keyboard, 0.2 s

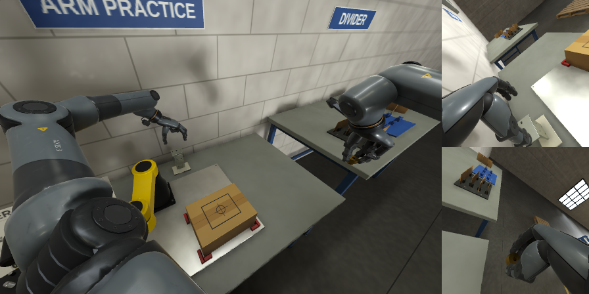R 423 317 345, 0 100 0, 100 0 3, 22, tips 16 25 124, 25 63 125, 6 63 125, -14 43 57. L -238 447 623, 1 100 -3, -90 0 -43, 81, tips 17 2 124, 28 -95 125, 6 -96 125, -13 -40 67. Base. Head 35 39. Camera 680, 0 62 78, 100 0 0

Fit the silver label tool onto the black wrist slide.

R> x15 L> a2 f35 w3
